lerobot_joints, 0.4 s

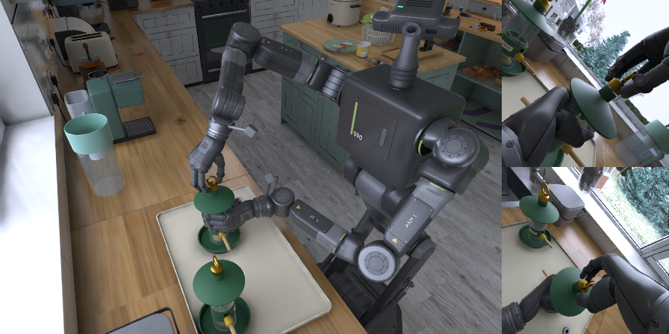R joints 120 34 -115 100 -93 57 -126, 515 -114 234, -8 -2 -100, 97 24 -8, 29, tips 15 25 124, 24 69 126, 6 69 125, -10 41 66, -22 39 59. L joints 39 6 -70 90 -42 -55 165, 531 -138 136, 59 -81 -6, -81 -59 0, 21, tips 16 -27 122, 22 -67 124, 4 -59 124, -12 -66 120, -27 -79 108. Torso joints 389. Base. Camera 757 575 860, -36 -69 -62, -87 49 -3
{"right_j1.pos": 119.5, "right_j2.pos": 34.3, "right_j3.pos": -115.5, "right_j4.pos": 100.0, "right_j5.pos": -93.5, "right_j6.pos": 57.2, "right_j7.pos": -125.9, "right_grip.pos": 30, "right_thumb_x.pos": 14.9, "right_thumb_y.pos": 24.8, "right_thumb_z.pos": 124.2, "right_index_x.pos": 23.5, "right_index_y.pos": 68.7, "right_index_z.pos": 125.5, "right_middle_x.pos": 6.4, "right_middle_y.pos": 69.4, "right_middle_z.pos": 125.4, "right_ring_x.pos": -9.7, "right_ring_y.pos": 40.5, "right_ring_z.pos": 65.7, "right_little_x.pos": -21.5, "right_little_y.pos": 39.3, "right_little_z.pos": 59.5, "left_j1.pos": 38.5, "left_j2.pos": 6.0, "left_j3.pos": -69.7, "left_j4.pos": 90.5, "left_j5.pos": -42.3, "left_j6.pos": -54.9, "left_j7.pos": 165.4, "left_grip.pos": 22, "left_thumb_x.pos": 16.1, "left_thumb_y.pos": -26.8, "left_thumb_z.pos": 122.3, "left_index_x.pos": 21.7, "left_index_y.pos": -67.1, "left_index_z.pos": 123.7, "left_middle_x.pos": 4.5, "left_middle_y.pos": -59.1, "left_middle_z.pos": 124.1, "left_ring_x.pos": -11.7, "left_ring_y.pos": -66.5, "left_ring_z.pos": 120.4, "left_little_x.pos": -26.8, "left_little_y.pos": -79.0, "left_little_z.pos": 108.2, "t1.pos": 389.1, "forward.pos": 0.0, "left.pos": 0.0, "turn_left.pos": 0.0}

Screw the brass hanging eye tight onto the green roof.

{"right_j1.pos": 119.9, "right_j2.pos": 33.2, "right_j3.pos": -116.1, "right_j4.pos": 99.8, "right_j5.pos": -94.2, "right_j6.pos": 59.0, "right_j7.pos": -121.4, "right_grip.pos": 7, "right_thumb_x.pos": 15.0, "right_thumb_y.pos": 30.9, "right_thumb_z.pos": 124.3, "right_index_x.pos": 23.6, "right_index_y.pos": 59.7, "right_index_z.pos": 125.6, "right_middle_x.pos": 6.4, "right_middle_y.pos": 61.5, "right_middle_z.pos": 125.5, "right_ring_x.pos": -9.8, "right_ring_y.pos": 40.7, "right_ring_z.pos": 64.9, "right_little_x.pos": -21.4, "right_little_y.pos": 38.6, "right_little_z.pos": 58.7, "left_j1.pos": 38.2, "left_j2.pos": 6.0, "left_j3.pos": -69.8, "left_j4.pos": 90.0, "left_j5.pos": -42.6, "left_j6.pos": -54.7, "left_j7.pos": 166.0, "left_grip.pos": 7, "left_thumb_x.pos": 15.7, "left_thumb_y.pos": -54.8, "left_thumb_z.pos": 113.3, "left_index_x.pos": 20.3, "left_index_y.pos": -52.7, "left_index_z.pos": 120.2, "left_middle_x.pos": 4.7, "left_middle_y.pos": -49.1, "left_middle_z.pos": 119.5, "left_ring_x.pos": -12.2, "left_ring_y.pos": -61.1, "left_ring_z.pos": 118.9, "left_little_x.pos": -27.2, "left_little_y.pos": -77.0, "left_little_z.pos": 108.4, "t1.pos": 388.9, "forward.pos": 0.0, "left.pos": 0.0, "turn_left.pos": 0.0}
